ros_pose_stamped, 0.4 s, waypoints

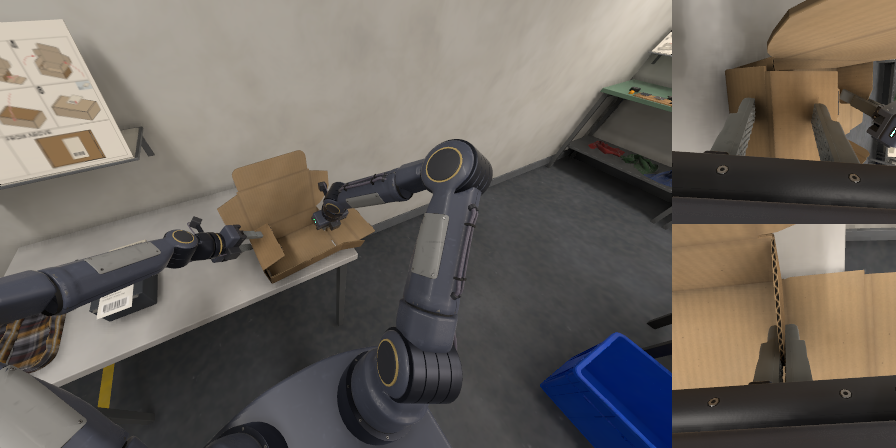R 565 -251 30, 40 3 -91, 7 -100 0, 2. L 561 -3 87, 33 -68 -65, -7 -70 71, 50. Base. Camera 44 -35 664, 60 -30 -74, -45 -90 0
right_pose: {position: {x: 0.5647, y: -0.2507, z: 0.0303}, orientation: {x: -0.978, y: -0.036, z: -0.207, w: 0.007}}
right_gripper: {position: 0.0023}
left_pose: {position: {x: 0.5605, y: -0.0031, z: 0.0866}, orientation: {x: 0.907, y: 0.032, z: 0.171, w: 0.383}}
left_gripper: {position: 0.0501}
base: {forward: 0.0000, left: 0.0000, turn_left: 0.000}

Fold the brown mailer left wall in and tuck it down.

right_pose: {position: {x: 0.5646, y: -0.2509, z: 0.0298}, orientation: {x: -0.978, y: -0.037, z: -0.207, w: 0.008}}
right_gripper: {position: 0.0034}
left_pose: {position: {x: 0.5603, y: -0.0111, z: 0.0831}, orientation: {x: 0.945, y: 0.034, z: 0.194, w: 0.261}}
left_gripper: {position: 0.0500}
base: {forward: 0.0000, left: -0.0001, turn_left: 0.000}
